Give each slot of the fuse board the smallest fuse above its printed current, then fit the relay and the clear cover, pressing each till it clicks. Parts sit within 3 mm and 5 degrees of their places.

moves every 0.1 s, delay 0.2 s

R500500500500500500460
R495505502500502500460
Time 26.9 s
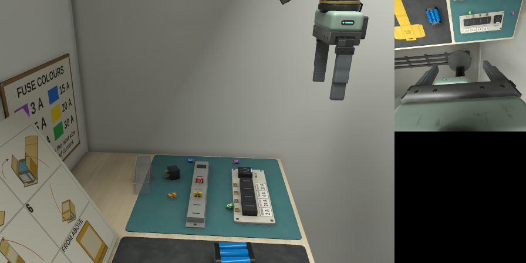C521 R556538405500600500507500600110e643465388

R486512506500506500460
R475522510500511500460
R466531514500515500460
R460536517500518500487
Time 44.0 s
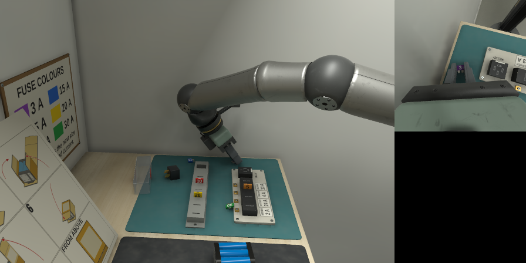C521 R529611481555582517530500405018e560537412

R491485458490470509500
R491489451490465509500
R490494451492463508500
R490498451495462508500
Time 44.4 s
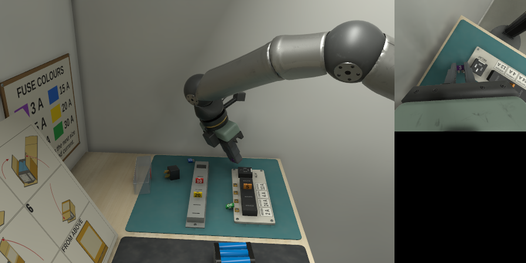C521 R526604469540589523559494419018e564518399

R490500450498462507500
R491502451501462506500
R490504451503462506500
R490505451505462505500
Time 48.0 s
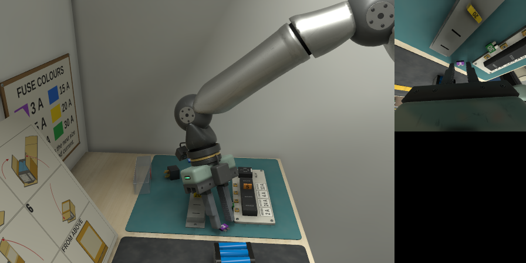C521 R514609405531588465575500566028e572507409

R502502499490500490500
hold
hold
R500501500
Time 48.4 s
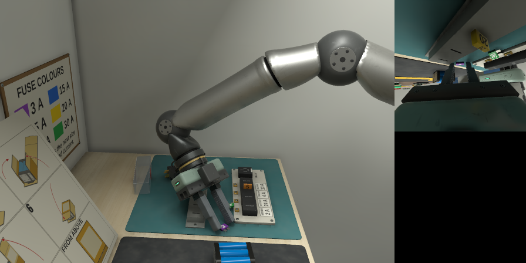C521 R514610405547571447575500566028e565527417

hold
R500498500
R500496500
R500497500
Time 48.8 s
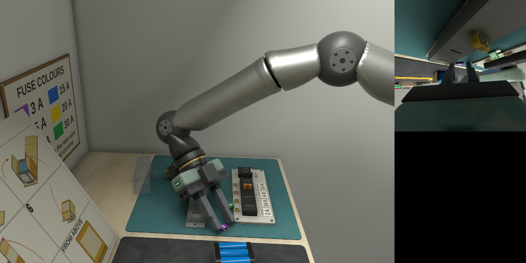C521 R514610405547571447575500566028e565527418

hold
R500501500499501500500
R500503500
R500503500500500500500
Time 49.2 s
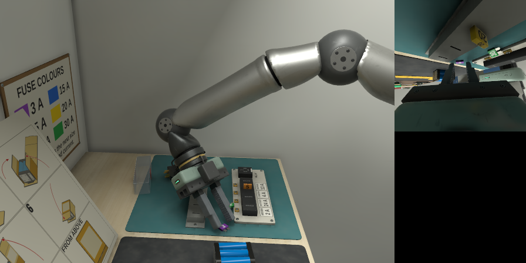C521 R514609405547571447575500566028e565526418

R500501500
hold
hold
R500498500
R500497500
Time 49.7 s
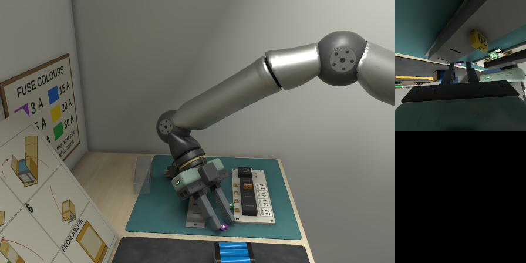C521 R514610405546571446575500566028e565527418

R500497500
R500499500
R500502500
R500504500
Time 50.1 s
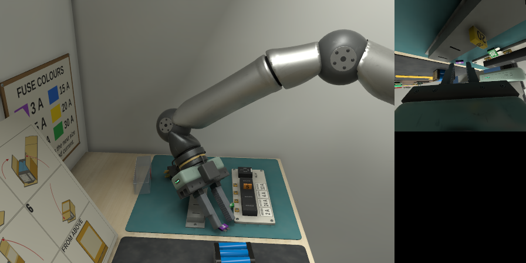C521 R514609405546571447575500566028e565526418

hold
hold
hold
R500500500500500500481
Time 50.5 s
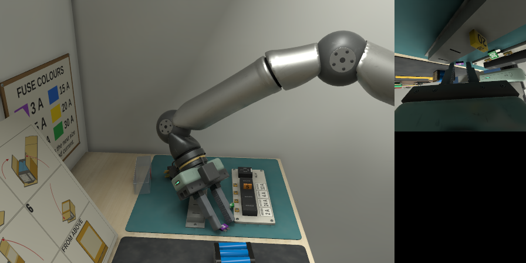C521 R514610405546571446575500566028e565527418

hold
hold
hold
R501497501497497504500
R503491503493491510500
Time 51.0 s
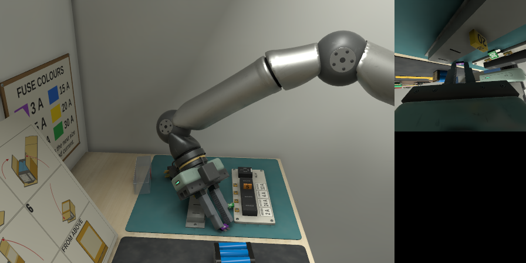C521 R514610405546571446575500566018e565527418

R506487507488484519500
R508486509482477528500
R509487511480472534500
R509489511480471536500
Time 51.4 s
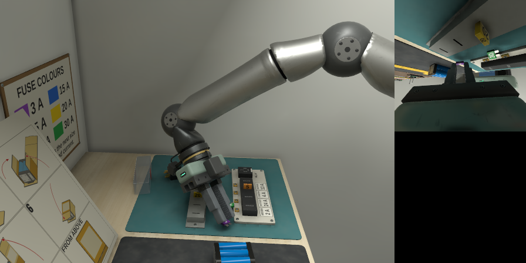C521 R516607407542572445564519574018e568522421

R510491510482470537500
R510493510484470537500
R509494510486470538500
R509494511487470538500
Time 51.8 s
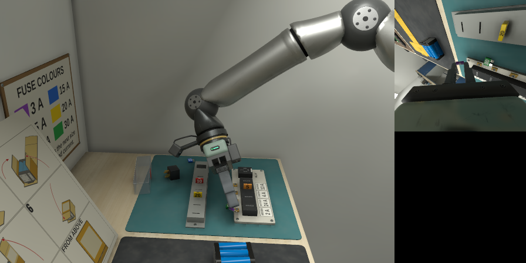C521 R520602411527574439505562578018e580512432

R510496510489470539500
R510498510491470540500
R510500510492471540500
R509505510494471539500
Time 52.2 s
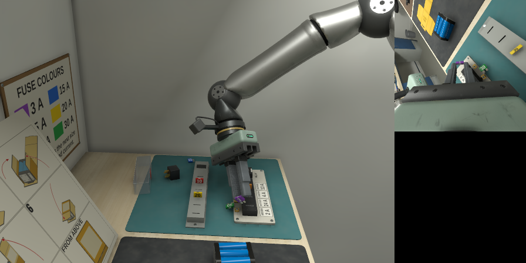C521 R524600416512574434436557552018e593508444

R507508508496476533500
R505509506498485523500
R503508503499492512500
hold
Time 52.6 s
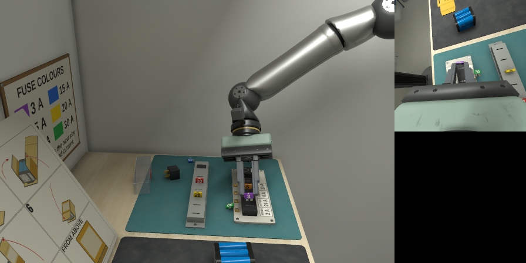C521 R528601420499571430402511514018e605511456

R500501500500499501500
hold
hold
R499501501
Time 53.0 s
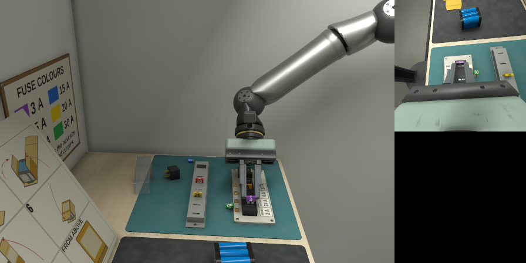C521 R529603420496571429400500506018e608513459

hold
R500502501
R500503500
R500504500
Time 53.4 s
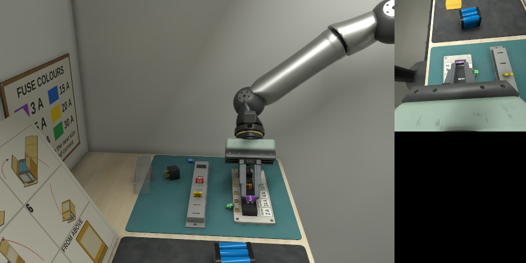C521 R529604421496571429400500506018e608513459

R500504500
R500505499
R500506499
R500505499
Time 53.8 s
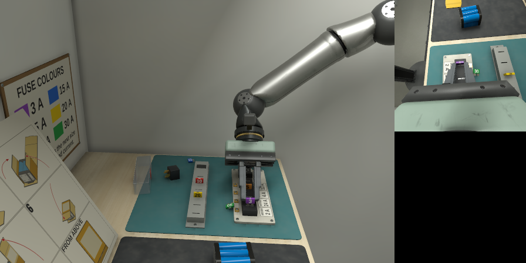C521 R529605421496570429400500506018e607514460

hold
R500503499
R500501500501500500500
R500500500
hold
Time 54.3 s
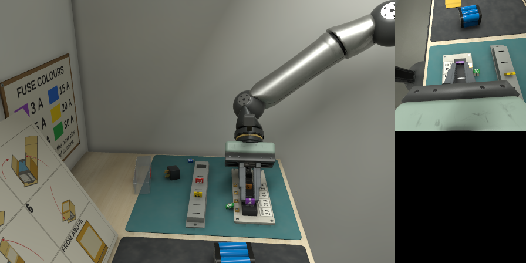C521 R529605421495570429400500506018e607515460

hold
R500500500500500500510
hold
hold
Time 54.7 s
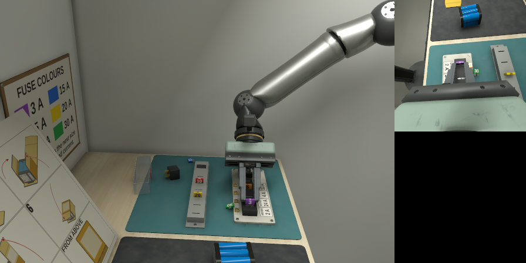C521 R529605421495571429400500506018e607515460

hold
R500498500503500500500
R500495499508500500500
R500494498517500499500
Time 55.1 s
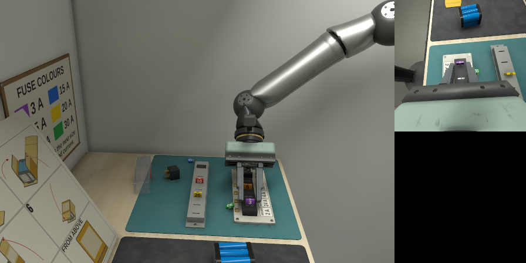C521 R529605421495571430400500506028e607514460

R500496498527500498500
R500496497533500498500
R500495498534500498500
R500495499531500498500
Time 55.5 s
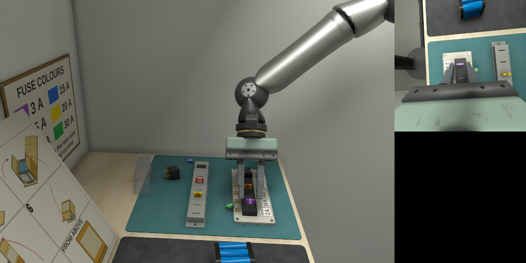C521 R529603420497589455400500507028e605502448

R500496499526500499500
R500497499518500499500
hold
hold
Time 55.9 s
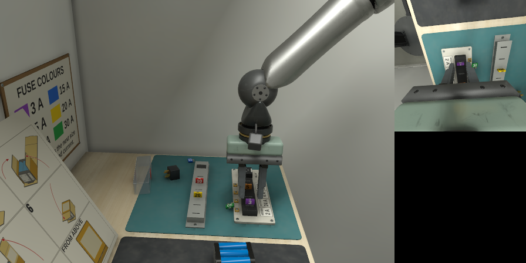C521 R529602419500600496400500507028e600487423

R500501501500500500500
hold
R500500500500500500472
hold
hold
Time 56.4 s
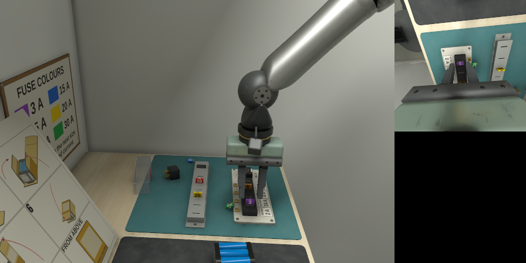C521 R529602419500600500400500507028e599486420

hold
R500503500
R500507500500499501500
R500508500
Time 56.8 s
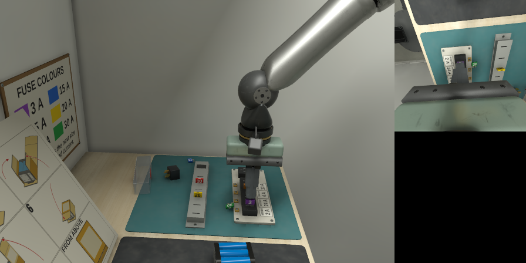C521 R529601419500600500400500507000e599486420

R500507500
R500509500
R500511500
R500511500
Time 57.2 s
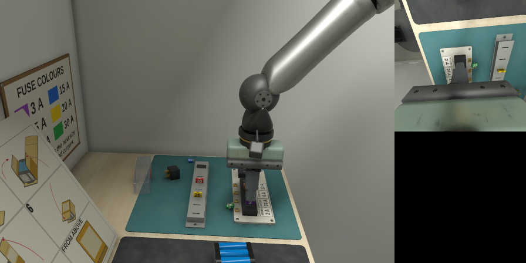C521 R529603419499600500400499506000e598486420

R500512500500500499500
R500510500
R500503500
R501500500
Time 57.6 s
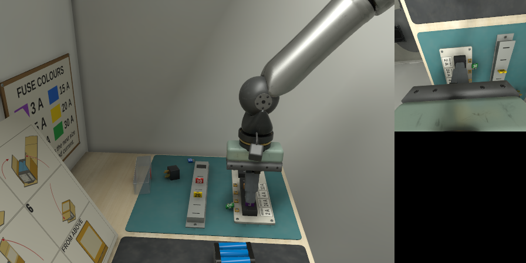C521 R529604419499600500400499506000e597487420

hold
R500500500
hold
hold
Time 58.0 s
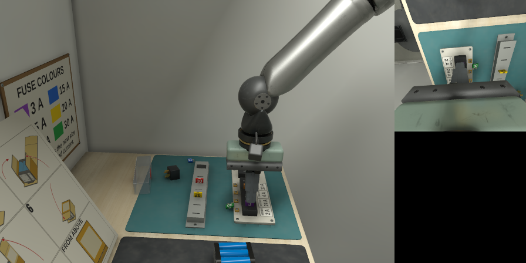C521 R529604419500600500400500506000e598487420

R498497501500509499524
R495494502500519498500
R491493503501530496500
R489494505502539495500
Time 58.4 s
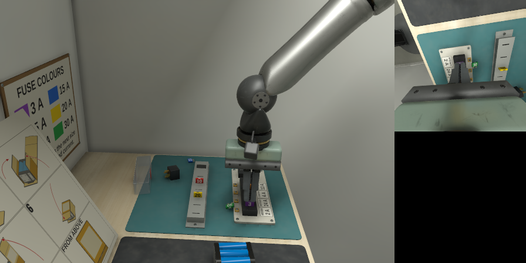C521 R528603420501600500401501516019e597487420

R488496505502542495500
R488497505503543495500
R487498505504543494500
R487500505505543494500
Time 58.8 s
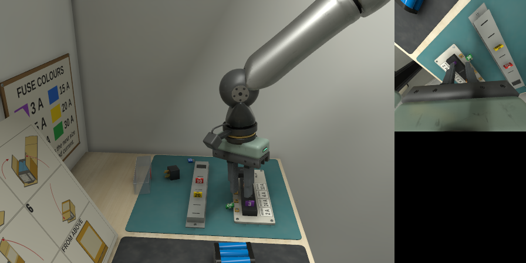C521 R523601422508600500427506568024e592489416

R488503505506543495500
R489506505506541495500
R491508504505531496500
R494508503504520497500
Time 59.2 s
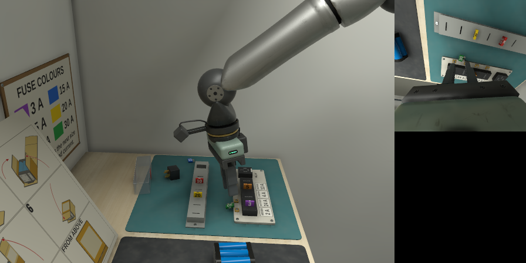C521 R518601424517599499485504599024e584494411

R498505501502510498500
R499502500501503500500
hold
R500500500500500500500
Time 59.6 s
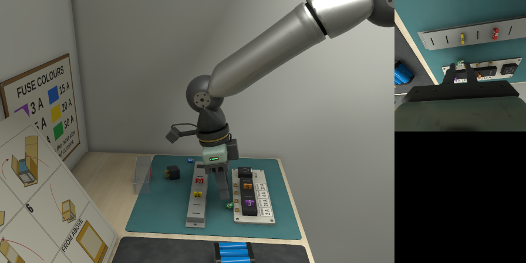C521 R516604425521598499512499599024e579499409

hold
R501501500
R503509500
R505518500
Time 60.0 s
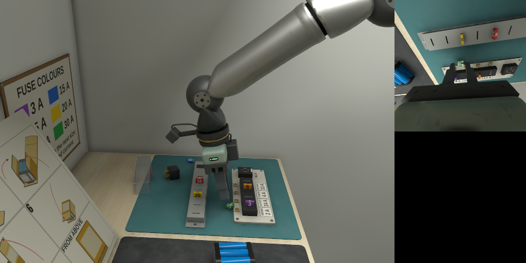C521 R516604425521598499512499599024e579499409

R504518500
R501512500501500500500
R500506500
R500502500
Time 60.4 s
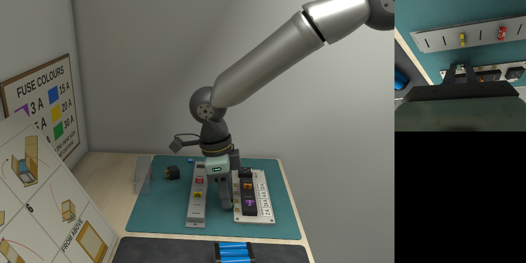C521 R517611425521598499512499599024e578501409

hold
hold
R500500500500500500484
hold
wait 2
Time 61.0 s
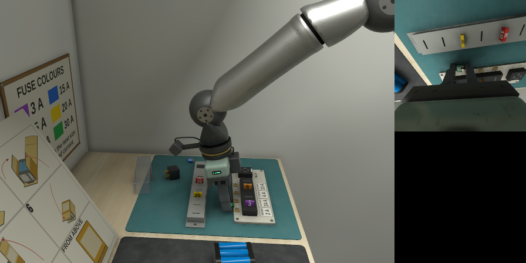C521 R517612425521598500512498599024e577501409

R499500500500500501500
R496498500500499506500
R493497500500498513500
R489498501500497520500
R486500501500497524500
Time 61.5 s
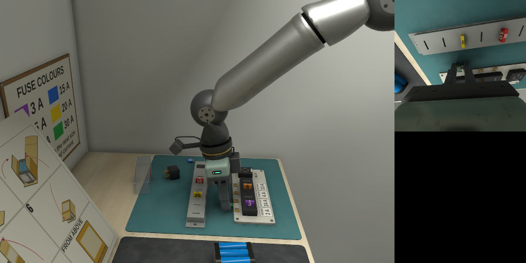C521 R516611425517599500511498599018e578500409

R489502501501498520500
R493503500501499512500
hold
hold
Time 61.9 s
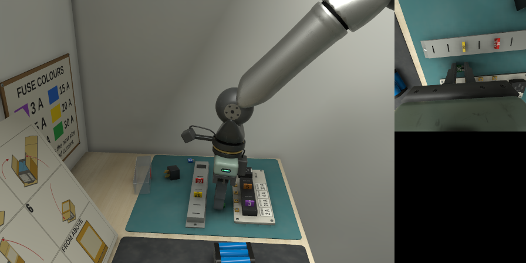C521 R512611426486599501507500600018e585493411

hold
R500500500500499500510
hold
hold
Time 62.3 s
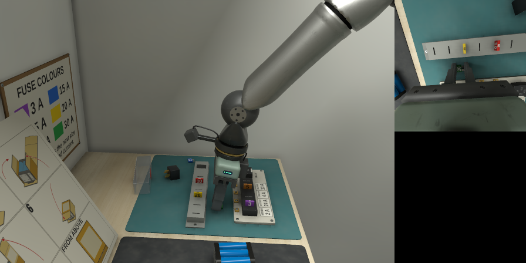C521 R511612426482598501507500600018e586492411

hold
R500499500
R500494500503496499500
R500488500507490498500
R501485499514479495500
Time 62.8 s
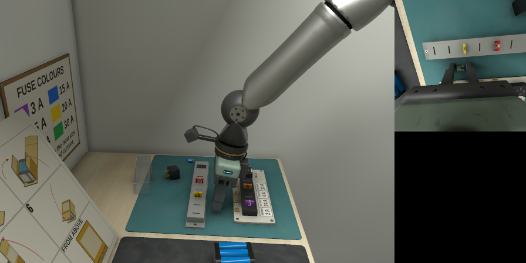C521 R511611426483598502505499600028e586492411

R502486500521469491500
R501489499524464488500
R501493500524464485500
R502497500523465482500
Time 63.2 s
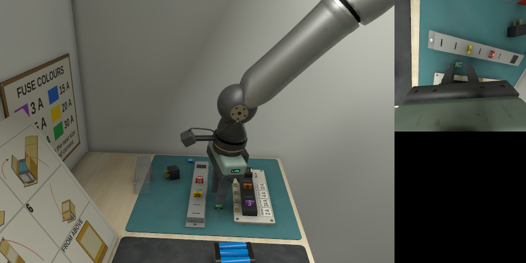C521 R511605426489597520468477592028e586490403

R501500500522466479500
R501502500521467476500e485514483
R501506500520468474500
R502511500518472474500
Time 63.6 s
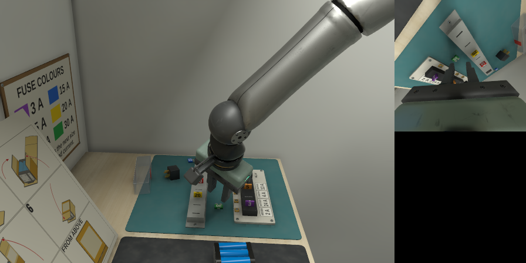C521 R512604426498587549419470550028e582492392

R501514499516477477500
R500513500510486485500
R500509500504495494500
R501505500501499498500
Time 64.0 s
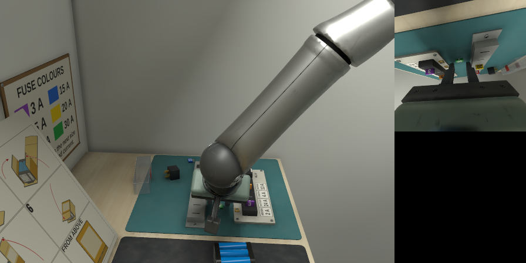C521 R512609425504572569400497509028e574501385

hold
hold
R500501500499500500481
hold
R501501500
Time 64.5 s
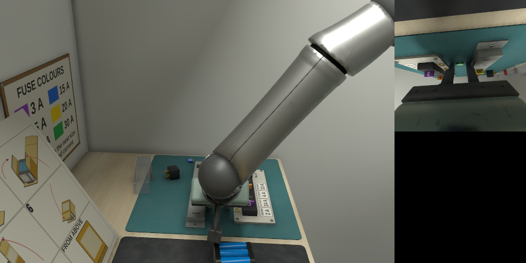C521 R512611426505570571400500507028e572504384

hold
R502498500496501500500
R505492501490501501500
R508487503480500501500
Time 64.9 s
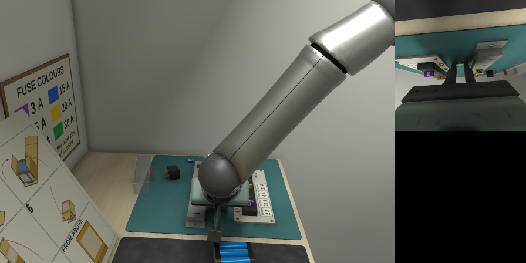C521 R512611425505571570400501506018e572504384

R511484503470500501500
R513485504465501502500
R514487504464500502500
R513490503463500502500
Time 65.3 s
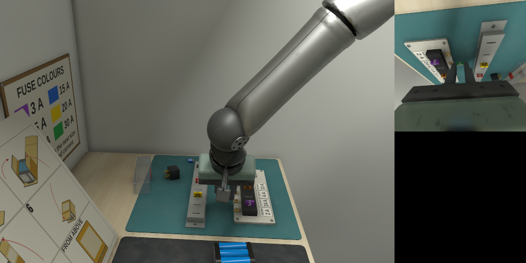C521 R516605426504591542400501507018e581494397

R512492503463501502500
R513494504463500502500
R513495503462500503500
R513499503463501502500
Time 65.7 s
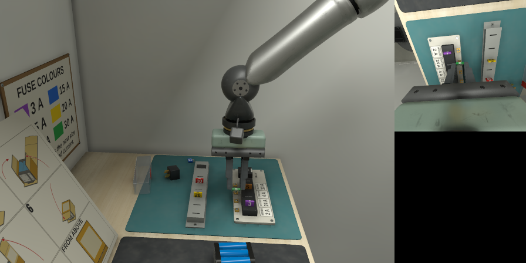C521 R522601428500599489400501507018e594490422

R513503504464500502500
R510507503470500502500
R506509502480501501500
R503507500490500501500
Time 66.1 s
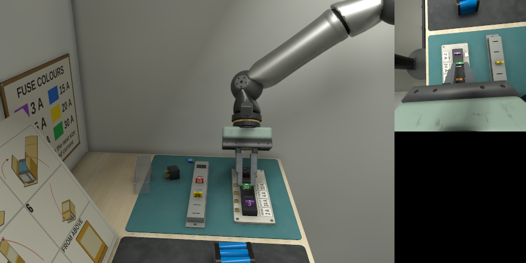C521 R528601429496580440400500506018e604502448

hold
R501501500
hold
hold
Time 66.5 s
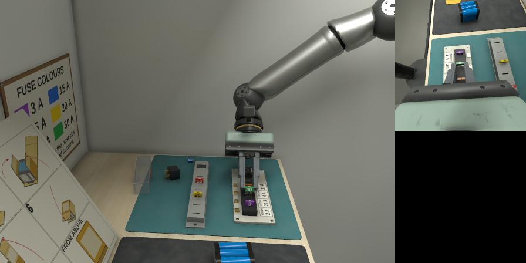C521 R529603429495571429400499506018e606511457

R500502500
R500504500500501499500
R500505500
R500504500
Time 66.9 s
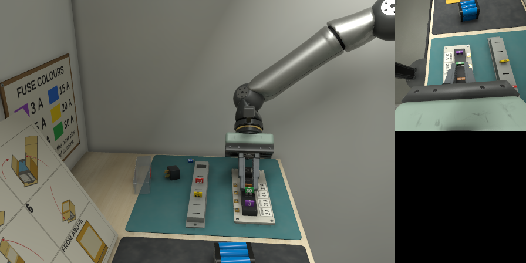C521 R529604429495571430400500507018e606511457

R500505499
R500507499
R500507499
R500506499
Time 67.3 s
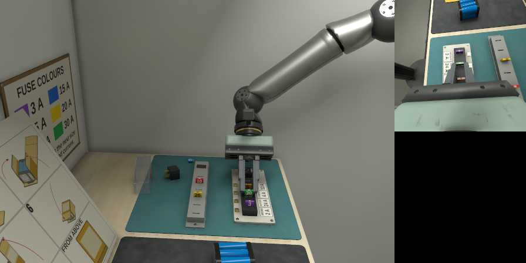C521 R529605429495570429400500507018e605512457

R500504499501500500500
R500502500
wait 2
R500502500501500500510
hold
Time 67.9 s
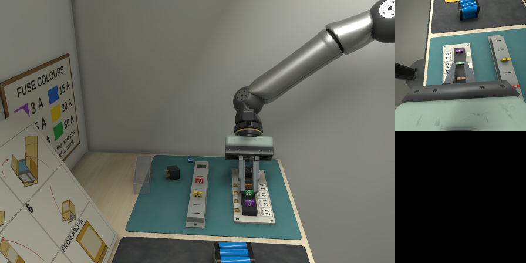C521 R529605429495570429400500507018e605513457

hold
R498501500500500500500
R498500500503500500500
R499496499508500500500
R500494498517500499500
